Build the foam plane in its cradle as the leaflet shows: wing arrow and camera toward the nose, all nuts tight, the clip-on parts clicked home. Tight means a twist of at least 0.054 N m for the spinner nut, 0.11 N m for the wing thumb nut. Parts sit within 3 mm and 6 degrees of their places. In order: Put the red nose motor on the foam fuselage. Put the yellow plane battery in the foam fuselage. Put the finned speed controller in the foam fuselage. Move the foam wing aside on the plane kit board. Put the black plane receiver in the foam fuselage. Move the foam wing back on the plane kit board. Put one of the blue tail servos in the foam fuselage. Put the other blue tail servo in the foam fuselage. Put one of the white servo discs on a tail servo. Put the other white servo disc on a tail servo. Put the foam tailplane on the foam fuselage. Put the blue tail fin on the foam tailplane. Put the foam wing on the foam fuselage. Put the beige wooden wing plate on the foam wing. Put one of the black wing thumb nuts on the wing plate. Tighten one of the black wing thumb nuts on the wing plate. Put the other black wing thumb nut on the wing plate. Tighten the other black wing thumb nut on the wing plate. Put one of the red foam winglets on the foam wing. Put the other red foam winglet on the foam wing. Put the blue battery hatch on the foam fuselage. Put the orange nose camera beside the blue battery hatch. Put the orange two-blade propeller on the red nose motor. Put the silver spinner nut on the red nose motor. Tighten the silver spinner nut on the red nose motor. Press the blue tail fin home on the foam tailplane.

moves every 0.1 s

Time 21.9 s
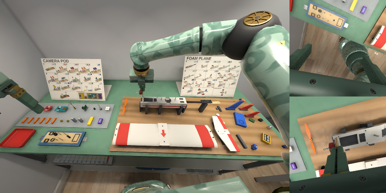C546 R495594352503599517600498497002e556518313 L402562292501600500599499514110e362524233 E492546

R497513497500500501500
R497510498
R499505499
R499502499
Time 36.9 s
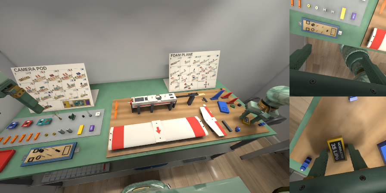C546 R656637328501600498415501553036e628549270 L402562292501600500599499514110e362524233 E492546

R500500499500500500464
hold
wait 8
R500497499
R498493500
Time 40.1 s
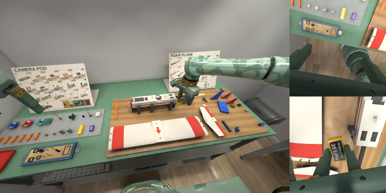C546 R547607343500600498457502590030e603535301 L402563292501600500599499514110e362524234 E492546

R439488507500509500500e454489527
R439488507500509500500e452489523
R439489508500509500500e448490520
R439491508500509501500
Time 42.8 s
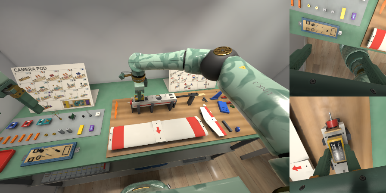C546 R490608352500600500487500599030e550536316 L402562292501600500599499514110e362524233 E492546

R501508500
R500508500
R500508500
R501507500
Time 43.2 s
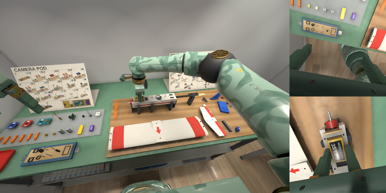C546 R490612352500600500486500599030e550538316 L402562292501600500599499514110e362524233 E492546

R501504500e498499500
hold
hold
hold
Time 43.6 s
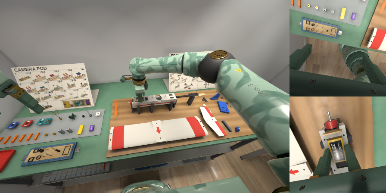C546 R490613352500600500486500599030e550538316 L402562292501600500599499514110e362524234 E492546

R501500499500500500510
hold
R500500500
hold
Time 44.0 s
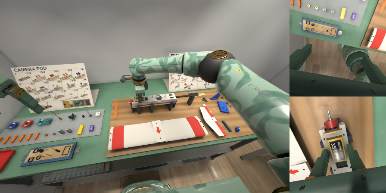C546 R490613352500600500487500599040e550538316 L402562292501600500599499514110e362524233 E492546

R500498499
R500495499
R502491500
R505486500500499500500
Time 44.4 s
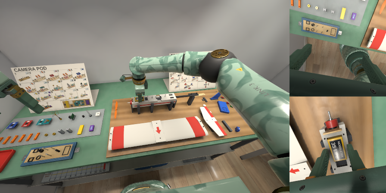C546 R490611352500600500486500599040e550537316 L402562292501600500599499514110e362524233 E492546

R513482499500498500500
R524480499500496500500
R538481499500493500500
R552484499500491499500
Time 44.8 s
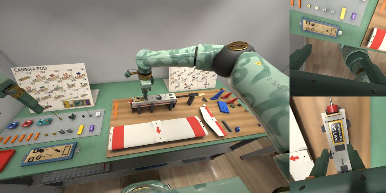C546 R500604352500600500481500598040e561532316 L402562292501600500599499514110e362524233 E492546

R562490499500490499500
R566494499500489500500e557495487
R568499499500488500500
R568502498499488499500
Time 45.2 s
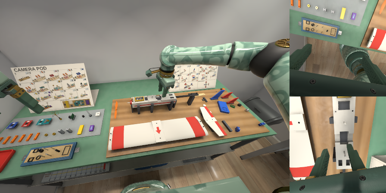C546 R527601351500600501465499594040e585530310 L402562292501600500599499514110e362524233 E492546

R568505498499489499500
R568508499500489499500
R568510499500489499500
R567512499500489499500
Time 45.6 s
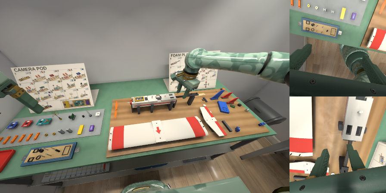C546 R555604351500600500450500587040e605535300 L402562292501600500599499514110e362524233 E492546

R566513499500489500500
R566514499500489500500e527509474
R566515499500489499500e523507475
R565516500501489499500e519508477
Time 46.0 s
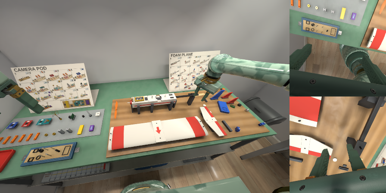C546 R583610350500600500437500577040e617539288 L402562292501600500599499514110e362524233 E492546

R565518500501489499500
R565519499500489499500
R560518499500490499500
R553516499501491499500
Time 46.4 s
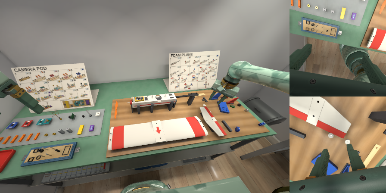C546 R610618350500600500425501567040e622544281 L402562292501600500599499514110e362524233 E492546

R541512499501493499500
R528508500501495500500
R515505501500497500500
R506502500
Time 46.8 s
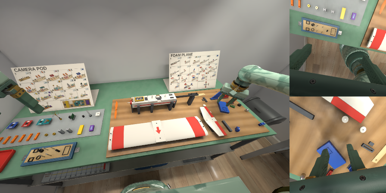C546 R623622349500600500420500560040e623546280 L402562292501600500599499514110e362524234 E492546

R501500500
hold
hold
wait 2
R498499499
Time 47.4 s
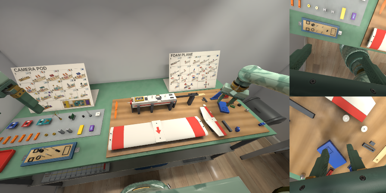C546 R624622350501600500420501560040e623546280 L402562292501600500599499514110e362524233 E492546

hold
hold
R500500500
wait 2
B500493500
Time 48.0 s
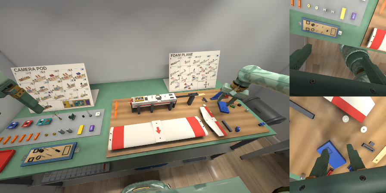C546 R623622349501600500420501560040e623546280 L402562292501600500599499514110e362524233 E492546

B500481500
B500469501
B500460501
B501456501
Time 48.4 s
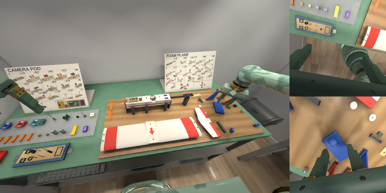C546 R623622349501600500420501560040e623546280 L402562292501600500599499514110e362524233 E492546

B501456501
B500462501
B500471501
B500483500
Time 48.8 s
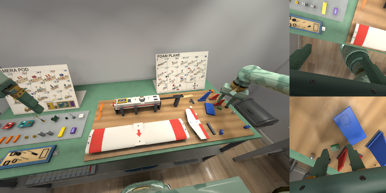C546 R623622349500600500420500560040e622546280 L402562292501600500599499514110e361524233 E492546

hold
hold
hold
hold
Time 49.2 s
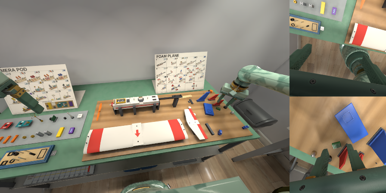C546 R623622349501600500420501560040e623546280 L402563292501600500599499514110e362524234 E492546

R501500500500500500491
R501501500
R502502501500499500500
R506504502500498500500
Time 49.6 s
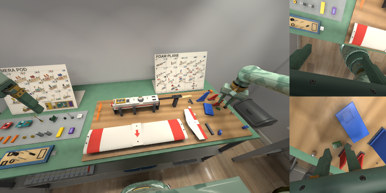C546 R624622350501600500420501560031e623546281 L402562292501600500599499514110e362524233 E492546

R509506503500497500500
R508509503
R505512502499498500500
R502514501
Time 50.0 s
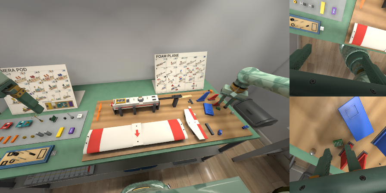C546 R627626351500600499418501557031e620548283 L402562292501600500599499514110e362524234 E492546

R501516500
R501516500
R500516500
R500516500
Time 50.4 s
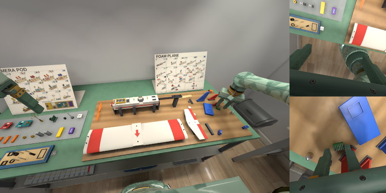C546 R627633351500600498418501557031e619552285 L402562292501600500599499514110e362524233 E492546

R499516500
R500510500
hold
hold
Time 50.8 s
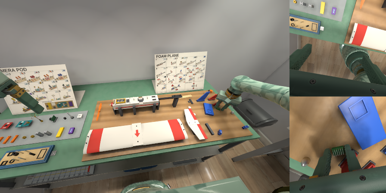C546 R627638351500600499417501556031e617554286 L402562292501600500599499514110e362524233 E492546

hold
R500499500501500500469
hold
hold
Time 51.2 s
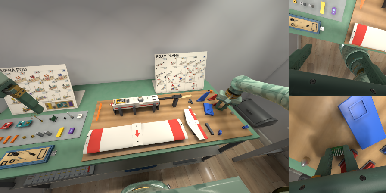C546 R627638351500600499417501556025e618554286 L402562292501600500599499514110e362524233 E492546

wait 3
R500496499
R500492499
R499485499
R496480499499501500500
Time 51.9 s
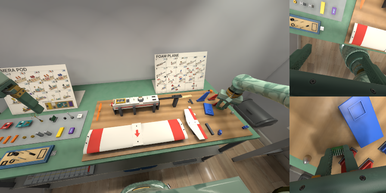C546 R627636351500600500418501557025e619552285 L402562292501600500599499514110e362524233 E492546

R487477499499502500500
R477476499500503500500
R464477499500505500500e503485499
R453479498499507500500e500487502
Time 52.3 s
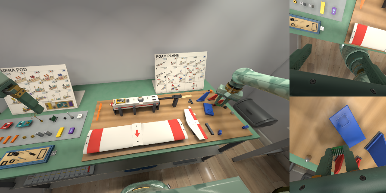C546 R617625351501600500420501561025e621547283 L402562292501600500599499514110e362524234 E492546

R445481498499508501500
R441482498499509501500
R439482498499509501500
R438482497499509500500
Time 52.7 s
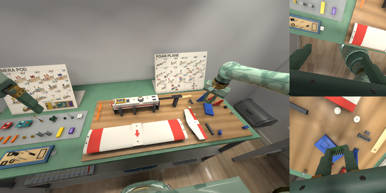C546 R593617350501600499429501570025e619544286 L402562292501600500599499514110e362524234 E492546

R439482497499509500500
R439483498499509501500e480488522
R440483498500509501500
R440483498500509500500
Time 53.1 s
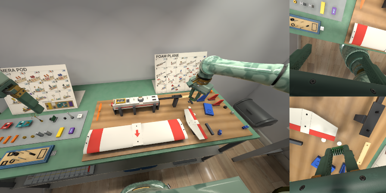C546 R568610350501600499439501579025e611539295 L402563292501600500599499514110e362524234 E492546

R439485497499509500500
R438486497499509501500
R439488498500509501500
R439489498500509501500e460489522
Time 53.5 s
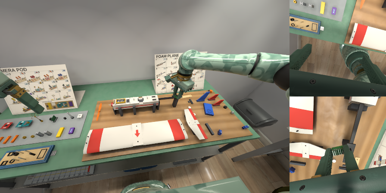C546 R542604349501600499450501587025e597535305 L402563292501600500599499514110e362524234 E492546

R439490498500509500500e456487520
R439490498500509500500
R438491498500510500500
R438493497500510501500
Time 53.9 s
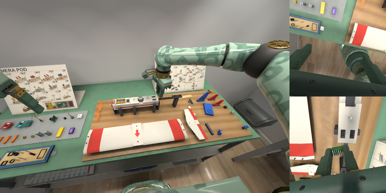C546 R516600349501600498463502593025e576531313 L402563292501600500599499514110e362524234 E492546

R438496497500509501500
R438498498500509501500
R440502498501509500500
R443506498501508500500
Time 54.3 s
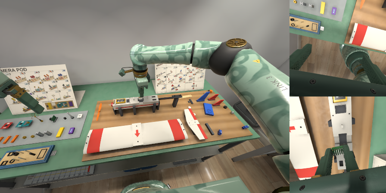C546 R490600348501600498476502597025e552531315 L402563292501600500599499514110e362524234 E492546

R450511499501507501500e450509493
R460514499501506501500
R474514500501504501500
R485512500500502501500
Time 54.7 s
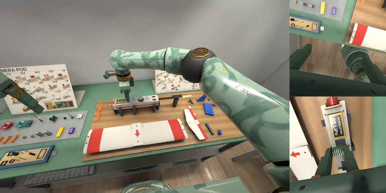C546 R472604347501600499484501599025e533536312 L402562292501600500599499514110e362524233 E492546

R494508501500501501500
hold
R501500500
hold
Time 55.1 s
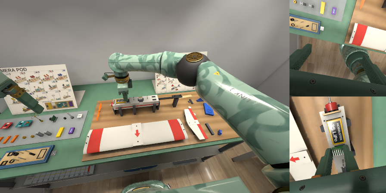C546 R470607348500600499485501599025e531538312 L402562292501600500599499514110e362524233 E492546

hold
R501500500
R502502501
R503504502501500500500
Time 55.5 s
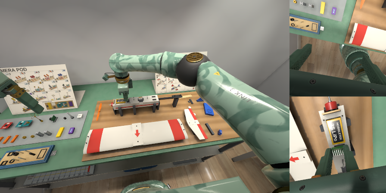C546 R471607348500600499485501599025e531538312 L402562292501600500599499514110e362524233 E492546

R504505503
R503506502501501500500
R502507501
R501507500
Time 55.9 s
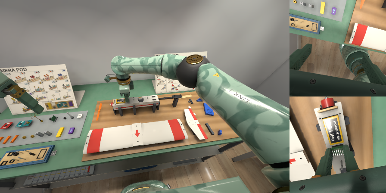C546 R472610349500600500486500599025e532539312 L402562292501600500599499514110e362524233 E492546

R501507500
R500507500
R500507500
R500505499
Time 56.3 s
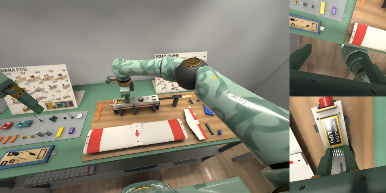C546 R472613349500600500486500599025e532542312 L402562292501600500599499514110e362524234 E492546

hold
hold
hold
R500501500500500500525
hold
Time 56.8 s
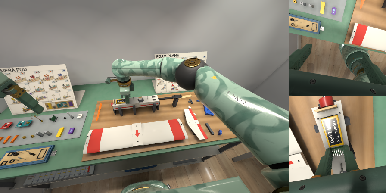C546 R472613349500600500486500599025e532542312 L402562292501600500599499514110e362524234 E492546

hold
hold
hold
R501498499
R501495499
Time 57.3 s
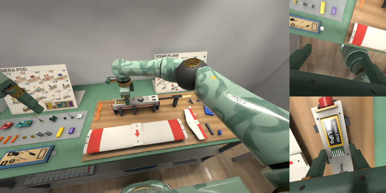C546 R472613349500600500486500599050e532542312 L402562292501600500599499514110e362524233 E492546

R500491499500499500500
R500487499500498500500
R502485495500494500500
R505486490500488500500
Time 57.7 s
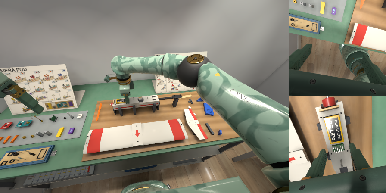C546 R472609349500600500484500599050e533539313 L402562292501600500599499514110e362524233 E492546

R508490484500480500500
R510494478500472500500e521491505
R512499473500465500500
R513504470500461500500
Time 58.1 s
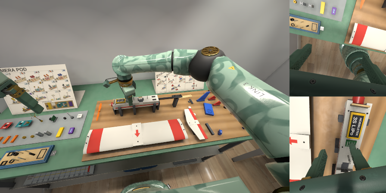C546 R476606340500600501446499584050e542535315 L402562292501600500599499514110e362524233 E492546

R514510469500460499500
R515514469500460499500
R514518469499460500500
R514521469499460500500
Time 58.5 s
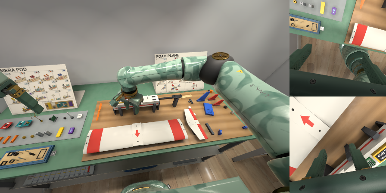C546 R482611327500600500408500540050e552541316 L402562292501600500599499514110e362524233 E492546

R513520472500464499500
R511518475500468499500
R508514481500476500500
R506509487500484500500
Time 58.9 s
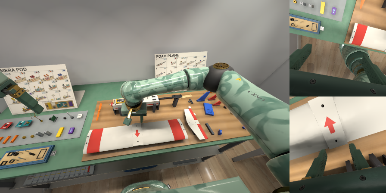C546 R486619316501600500400501494050e557548316 L402562292501600500599499514110e362524233 E492546

R503504493500491500500
hold
R500500499
hold
hold
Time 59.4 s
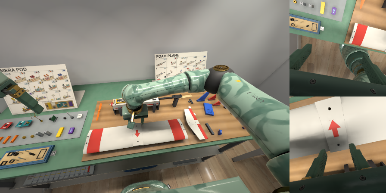C546 R487620315501600500401501486050e557549316 L402562292501600500599499514110e362524233 E492546

hold
hold
R501500500
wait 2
R500502499500500500509
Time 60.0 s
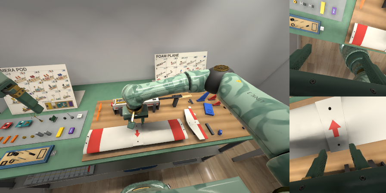C546 R487621315501600500401501486050e557549316 L402562292501600500599499514110e362524233 E492546

R499506499
R499511499
R500514500
R500515500
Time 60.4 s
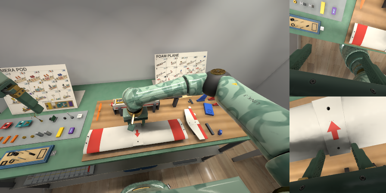C546 R487625315501600500401501486059e557552315 L402562292501600500599499514110e362524233 E492546

R500514500e498507498
R500509500e498503499
hold
hold
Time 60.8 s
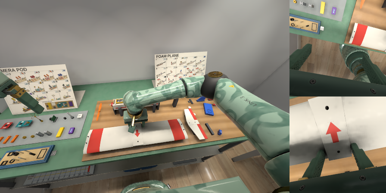C546 R487629315501600500401501486059e556555315 L402562292501600500599499514110e362524234 E492546

hold
R500499499500500500497
R500499499500500500496
hold
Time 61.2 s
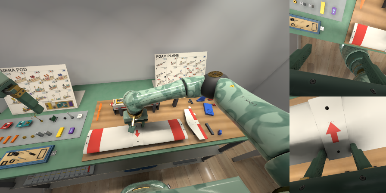C546 R487629315501600500401501486055e556554315 L402562292501600500599499514110e362524234 E492546

R500500500500500500497
hold
R500500500500500500497
hold
hold
R500500499500500500496
R500500499500500500508
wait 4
R500498500
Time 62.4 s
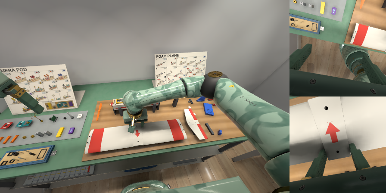C546 R487629315501600500401501486051e556554315 L402562292501600500599499514110e362524233 E492546

R501496500
R502494500
R504493500
R508492500
